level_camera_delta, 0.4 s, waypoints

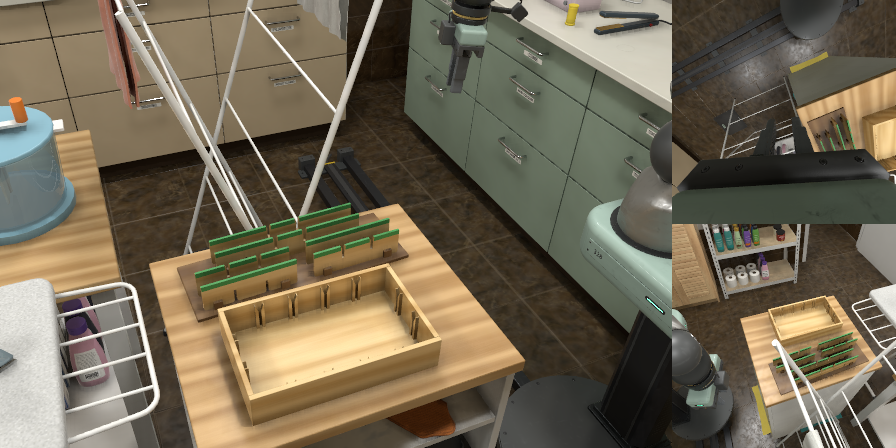R 227 541 1133, -9 100 -3, 6 -2 -100, 22. Camera 787, 0 61 79, 100 0 0

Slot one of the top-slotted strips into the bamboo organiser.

R481517465507448506500
